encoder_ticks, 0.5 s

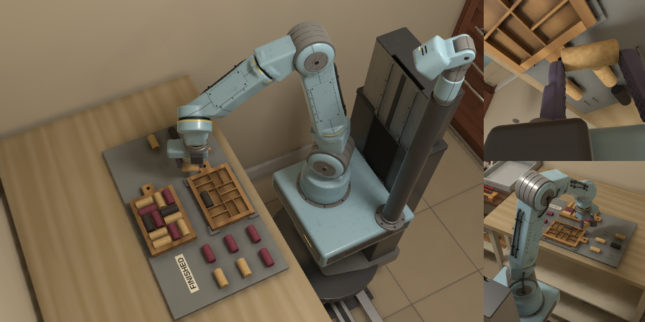R joints 47 9 36 119 -24 62 -90, 421 -102 91, 0 -1 -100, 91 -42 0, 47. Torso joints 379. Camera 703 745 1408, -25 -50 -83, -90 43 0
2586,2154,2452,3404,1771,2757,1028,47,379

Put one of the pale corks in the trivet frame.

2612,2127,2487,3465,1803,2716,768,38,379
